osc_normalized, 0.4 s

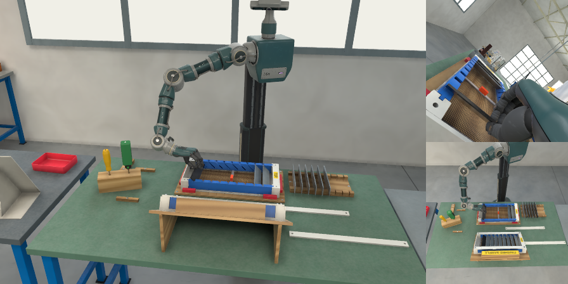R 334 -434 69, 34 42 -84, 29 80 52, 0, tips 16 31 125, 20 42 114, 5 43 112, -12 68 121, -28 70 109. Base. Camera 1807 -748 926, -87 23 -43, 25 97 0

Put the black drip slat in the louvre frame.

[0.032, 0.075, -0.076, 0.000, 0.000, 0.000, 1.00, 0.000, 0.000, 0.000, -0.009, -0.004, -0.002, -0.007, 0.036, 0.040, 0.000, 0.000, 0.000, 0.000, 0.000, 0.000, 0.000, 0.000, 0.000]
